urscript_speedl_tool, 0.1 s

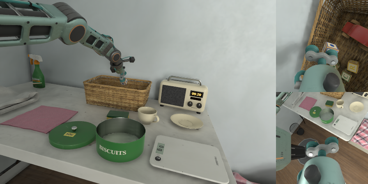R 127 -101 119, -37 72 58, 85 1 52, 40. L -73 198 945, 27 72 64, -7 68 -73, 0. Camera 349, 2 29 96, 100 -8 0

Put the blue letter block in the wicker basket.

speedl(in_tool([0.000, 0.000, 0.000, 0.00, 0.00, 0.00]), a=5) # right
rq_move(0) # right
speedl(in_tool([-0.020, 0.111, 0.113, 0.00, 0.00, 0.00]), a=5) # left
rq_move(255) # left
